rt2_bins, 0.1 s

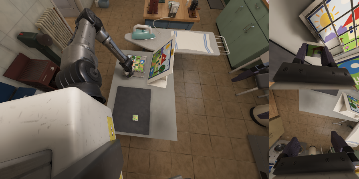R 499 43 589, 0 0 -100, 0 100 0, 94. L 244 499 60, 6 2 -100, 93 35 7, 45. Base. Head 75 69. Camera 175 54 813, 9 35 -93, 97 -26 0

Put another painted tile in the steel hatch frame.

0 128 128 128 128 128 128 0 138 132 127 128 127 158 158 128 128 128 128 128
